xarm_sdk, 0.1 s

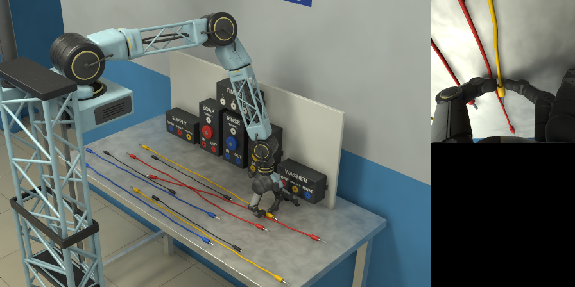R 612 -326 5, -4 -13 -99, 98 -18 -1, 11, tips 0 -23 155, 30 124 157, 0 12 160, -30 124 157. Camera -898 -1564 1382, 62 62 -48, 71 -71 0
arm.set_servo_cartesian([612.1, -325.7, 5.4, -179.3, 7.7, 79.8])
arm.set_gripper_position(63)
arm.move_thumb(0.0, -22.9, 155.5)
arm.move_index(30.3, 124.4, 157.3)
arm.move_middle(0.0, 11.7, 160.0)
arm.move_ring(-30.3, 124.5, 156.8)

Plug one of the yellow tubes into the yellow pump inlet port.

arm.set_servo_cartesian([612.1, -325.1, 0.5, -179.5, 7.8, 79.7])
arm.set_gripper_position(44)
arm.move_thumb(0.0, -23.9, 157.8)
arm.move_index(30.3, 124.5, 156.7)
arm.move_middle(0.0, 6.7, 160.0)
arm.move_ring(-30.3, 124.5, 156.7)
